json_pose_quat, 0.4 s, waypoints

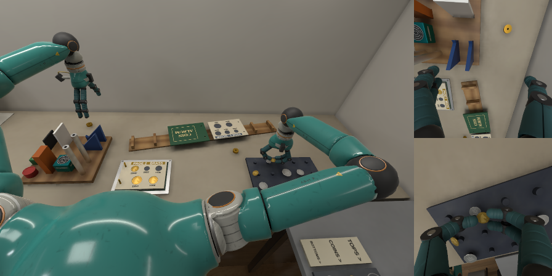R 415 -512 38, 0 -2 -100, -26 -97 2, 13, tips 0 -17 129, 12 14 131, -12 14 131. L 608 261 189, 0 0 -100, 100 0 0, 126, tips 0 83 140, 12 -82 142, -12 -82 142. Base. Camera -91 -154 651, 72 -9 -68, -6 -100 6
{"right": {"position": [0.415, -0.512, 0.038], "rotation": [0.009, 0.991, -0.132, 0.000], "gripper": 0.013, "thumb": [0.000, -0.017, 0.129], "index": [0.012, 0.014, 0.131], "middle": [-0.012, 0.014, 0.131]}, "left": {"position": [0.608, 0.261, 0.189], "rotation": [0.002, -0.708, -0.706, 0.001], "gripper": 0.126, "thumb": [0.000, 0.083, 0.140], "index": [0.012, -0.082, 0.142], "middle": [-0.012, -0.082, 0.142]}, "base": [0.000, 0.000, 0.000]}

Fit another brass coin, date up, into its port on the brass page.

{"right": {"position": [0.409, -0.361, 0.040], "rotation": [0.007, 0.991, -0.132, -0.003], "gripper": 0.000, "thumb": [0.000, -0.012, 0.127], "index": [0.012, 0.010, 0.129], "middle": [-0.012, 0.011, 0.128]}, "left": {"position": [0.607, 0.261, 0.189], "middle": [-0.012, -0.081, 0.142]}}
